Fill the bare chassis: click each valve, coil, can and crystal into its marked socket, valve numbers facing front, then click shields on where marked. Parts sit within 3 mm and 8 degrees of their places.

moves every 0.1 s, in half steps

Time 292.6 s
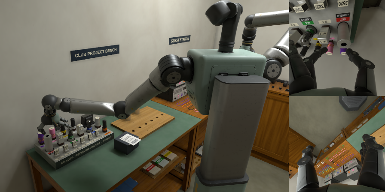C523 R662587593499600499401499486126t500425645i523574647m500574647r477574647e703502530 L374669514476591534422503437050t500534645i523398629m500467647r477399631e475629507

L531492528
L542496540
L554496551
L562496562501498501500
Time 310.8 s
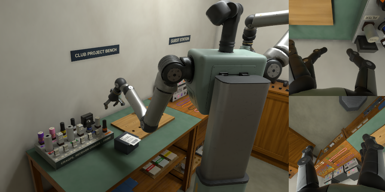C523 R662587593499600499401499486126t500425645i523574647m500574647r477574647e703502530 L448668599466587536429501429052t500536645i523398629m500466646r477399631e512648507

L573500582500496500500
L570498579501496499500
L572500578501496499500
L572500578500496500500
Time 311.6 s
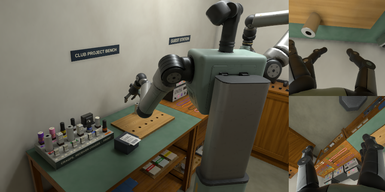C523 R662587593499600499401499486126t500425645i523574647m500574647r477574647e703502530 L479670635463587533435501424052t500536645i523398629m500466646r477399631e505638529

L569514578500498500500
L562520568
L549526552501500499500
L532532533
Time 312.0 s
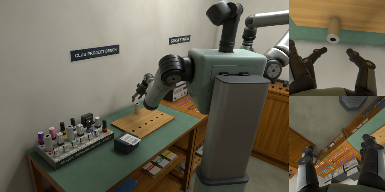C523 R663587593499600499401499486126t500425645i523574647m500574647r477574647e703502529 L492675649463587532436501423052t500536645i523398629m500466646r477399631e515632542

L516530516
L504524504
L500516500
hold
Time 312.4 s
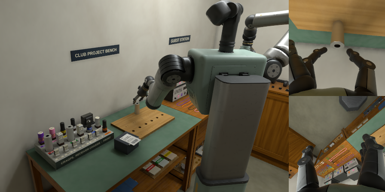C523 R663587593499600499401499486126t500425645i523574647m500574647r477574647e703502529 L493680651463587533435501424052t500536645i523398629m500466646r477399631e518631544

hold
L500498497
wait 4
L497496497
hold
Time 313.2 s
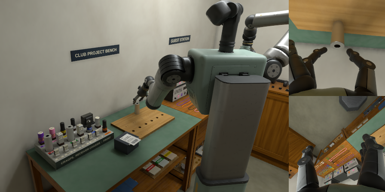C523 R663587593499600499401499486126t500425645i523574647m500574647r477574647e703502529 L493680651463587533435501424052t500536645i523398629m500466646r477399631e518631544

hold
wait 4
L501508496
L501518496t500498500m500501500r500498498
L501524496t500497500m500504500
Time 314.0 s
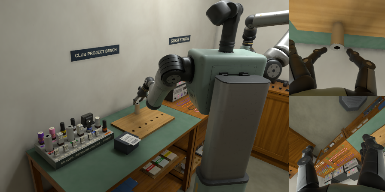C523 R663587593499600499401499486126t500425645i523574647m500574647r477574647e703502529 L493682651463587533435501424052t500536645i523398629m500466646r477399631e519632543

L501524499t500488498i500504503m500517497r500501500
L500518497t500497500i500499500m500502500r500498498
L500510497t500496500m500502501
Lt500493499i500499499m500510498
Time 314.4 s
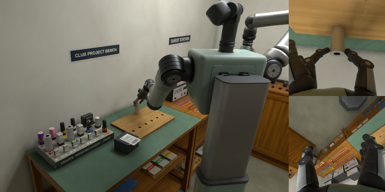C523 R663587593499600499401499486126t500425645i523574647m500574647r477574647e703502529 L493686651463587533435501424041t500530645i523398629m500472646r477401633e520632543

Lt500477492i500505504m500535486r500499499
L497498497t500463483i500506505m500551468r500503502
Lt500460479i500506505m500553463r500506504
L499496499t500460479i500506505m500553463r500506504
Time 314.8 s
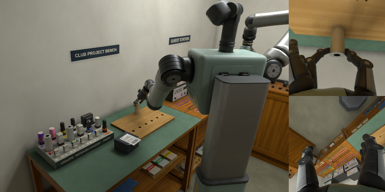C523 R663587593499600499401499486126t500425645i523574647m500574647r477574647e703502529 L493687651463587533435501424033t500527644i523403633m500476645r477406637e520632543

L499490499i500506505r500503502
L500482497i500507505r500501500
L499472496i500507504
L497464497i500507504r500498499e499494507
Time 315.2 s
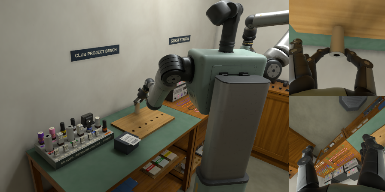C523 R663587593499600499401499486126t500425645i523574647m500574647r477574647e703502529 L493683651463587533435501424033t500526644i523410639m500476645r477414642e519632543

L494452494i500507504
L489440491i500507504
L475430483
L460424474i500505502
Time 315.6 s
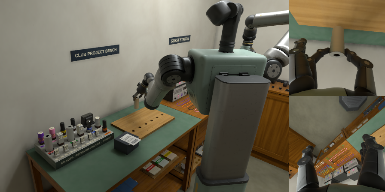C523 R663587593499600499401499486126t500425645i523574647m500574647r477574647e703502529 L491671649463587533435501424033t500526644i523418643m500476645r477412640e514631543

L444428463
L428436456500502500500i500503501
L420448450500504500500
L418458446500504500500
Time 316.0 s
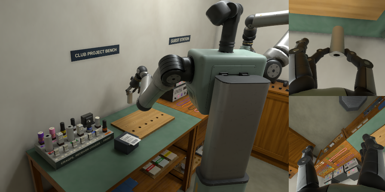C523 R662587593499600499401499486126t500425645i523574647m500574647r477574647e703502529 L476657641464587534434502425033t500526644i523422645m500476645r477411640e504632537

L417470442500504500500
L415476438500504500500
L417482433500506500500
L420488430501506499500
